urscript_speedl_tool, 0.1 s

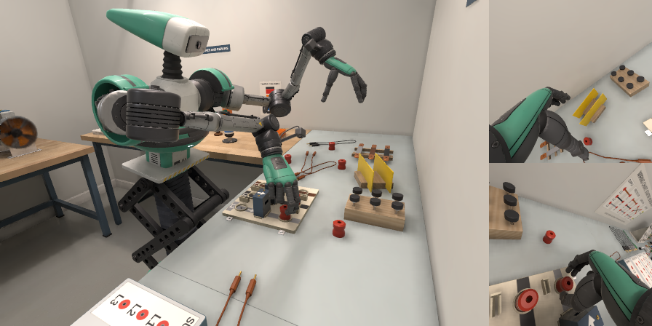R 90 364 618, 0 100 1, 28 1 -96, 39, tips 15 20 124, 24 74 125, 7 74 125, -10 41 64, -22 39 58. L 316 130 882, 0 100 0, -87 0 49, 96, tips 15 12 123, 21 -106 124, 4 -106 125, -13 -107 122, -28 -104 102. Base. Camera 1216, -2 36 93, 100 6 0

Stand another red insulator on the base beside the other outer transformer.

speedl(in_tool([0.070, 0.078, -0.067, -0.02, -0.04, -0.35]), a=5) # right
rq_move(152) # right
set_thumb([0.000, 0.000, 0.000]) # right
set_index([0.000, 0.000, 0.000]) # right
set_middle([0.000, 0.000, 0.000]) # right
set_ring([0.000, 0.000, 0.000]) # right
set_little([0.000, 0.000, 0.000]) # right
speedl(in_tool([0.000, 0.000, 0.000, 0.00, 0.00, 0.00]), a=5) # left
rq_move(0) # left
set_thumb([0.000, 0.000, 0.000]) # left
set_index([0.000, 0.000, 0.000]) # left
set_middle([0.000, 0.000, 0.000]) # left
set_ring([0.000, 0.000, 0.000]) # left
set_little([0.000, 0.000, 0.000]) # left
set_base([0.000, 0.000, 0.00])
